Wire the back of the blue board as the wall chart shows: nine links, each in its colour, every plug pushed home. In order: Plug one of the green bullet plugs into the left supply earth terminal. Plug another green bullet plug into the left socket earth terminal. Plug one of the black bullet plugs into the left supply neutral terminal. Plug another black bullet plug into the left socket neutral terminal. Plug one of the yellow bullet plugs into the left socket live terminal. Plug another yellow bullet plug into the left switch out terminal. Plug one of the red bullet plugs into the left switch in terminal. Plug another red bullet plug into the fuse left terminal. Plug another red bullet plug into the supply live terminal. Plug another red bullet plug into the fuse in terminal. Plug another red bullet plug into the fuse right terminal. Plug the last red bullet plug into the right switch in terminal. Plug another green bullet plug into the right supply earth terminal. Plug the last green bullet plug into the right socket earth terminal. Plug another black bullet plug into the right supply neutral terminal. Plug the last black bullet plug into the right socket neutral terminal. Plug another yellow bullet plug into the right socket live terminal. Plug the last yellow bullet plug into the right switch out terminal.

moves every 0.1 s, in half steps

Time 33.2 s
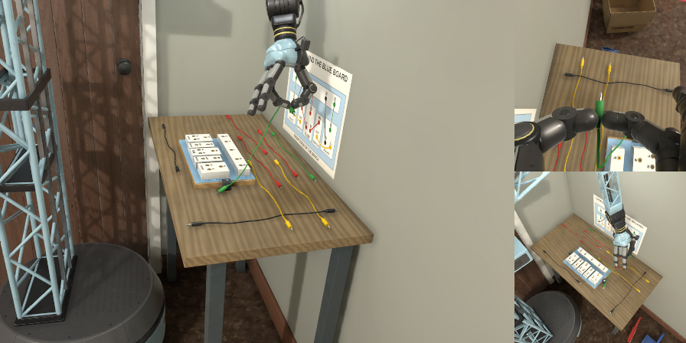C527 R526588525514587453408494462003t500485659i530598676m500511660r470599675e481417564

R464396561522514504500
R458404569523516502500
R455414576523516502500
R452432584523516502500
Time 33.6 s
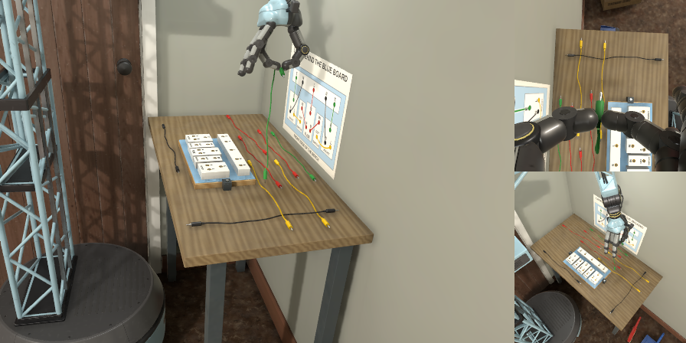C527 R517567540509594466404499472003t500485659i530598676m500511660r470599675e466395555

R450452587523516502500e451448486
R450472590522514501500
R449484594519512502500i500499500m500477485
R446492595518512503500
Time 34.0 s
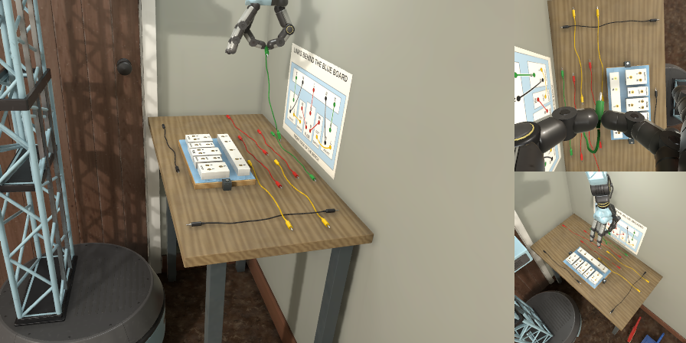C527 R506560559506598479402503482003t500485659i530597676m500511660r470599675e457386556

R442496597519514502500
R440498600517514500500i500498500
R439496604516514502500
R438496609516514502500
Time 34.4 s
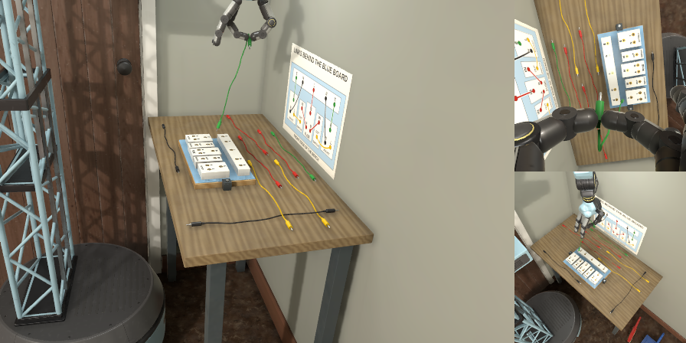C527 R494558581505599490400504493003t500485659i530595676m500511660r470599675e454382562

R435498609516514502500
R435500609515514504500
R437500613515514504500
R439504612513514502500
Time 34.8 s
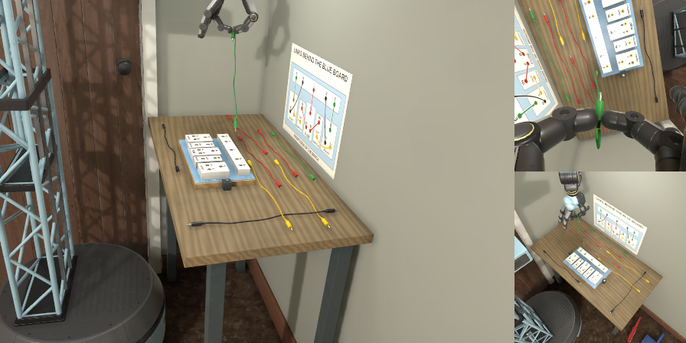C527 R480558604503600500400503504003t500485659i530594676m500511660r470599675e451380573

R439508607512514504500
R443530600514516505500
R448556589515520504500
R463582560515522504500
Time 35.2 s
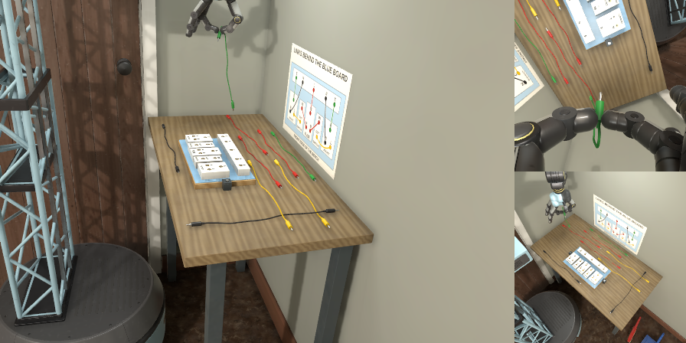C527 R468564626501600509401500517003t500485659i530594676m500511660r470599675e451384590

R477602528516522505500
R488610499519526504500e554592575
R497602478523536500500e552594564
R497592468525542496500e559600542
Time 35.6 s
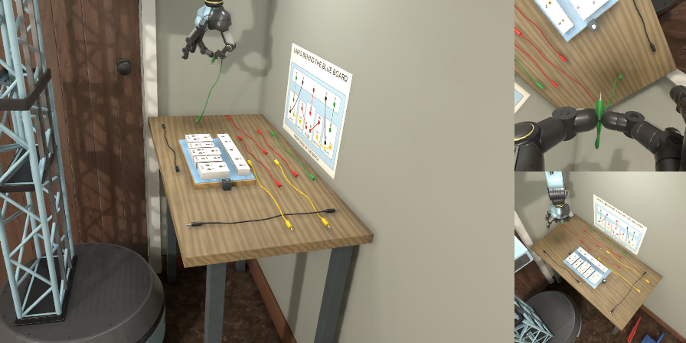C527 R465587628501598522407493537003t500485659i530594676m500511660r470599675e462403607

R500576463526546489500
R506562462525546484500
R508552463524546478500
R509548462519544474500
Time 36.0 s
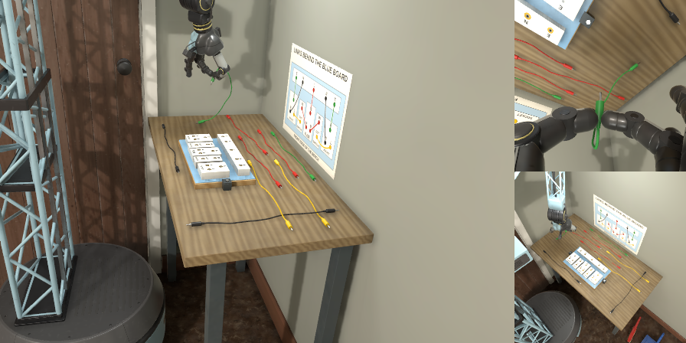C527 R466601622520591535425492565003t500485659i530594676m500511660r470599675e472424613

R512546461516544472500
R514546461514542468500e541630516
R518548456511542468500e536640505
R524552448508542469500e532640497
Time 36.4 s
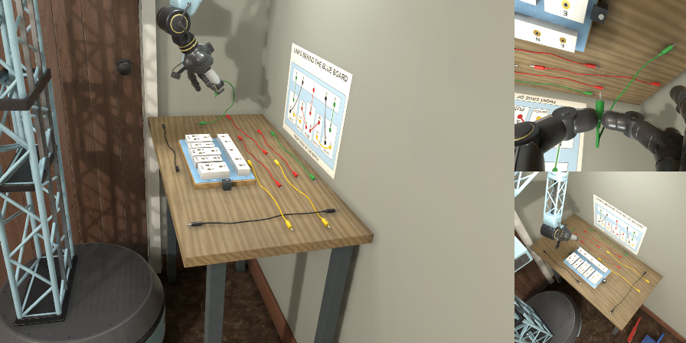C527 R469609615545582534444496583003t500485659i530594676m500511660r470599675e480450616

R529554444506542469500e526640489
R529564444504538471500e523640480
R528582446504530478500e517638470
R521584458502520487500e508614476
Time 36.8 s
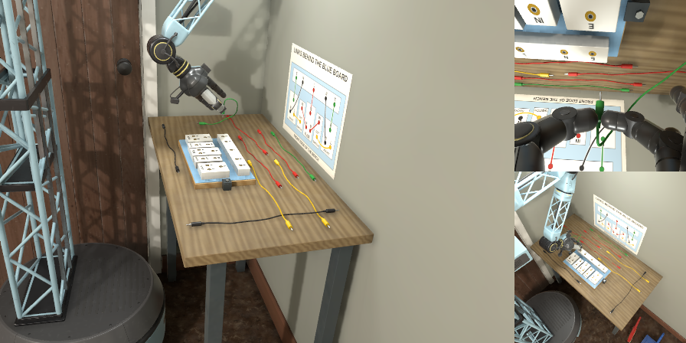C527 R477624602570569520472501596003t500485659i530594676m500511660r470599675e485478611

R511568478500510493500e501582486
R502540494e496548495
R498518499e500518497
hold
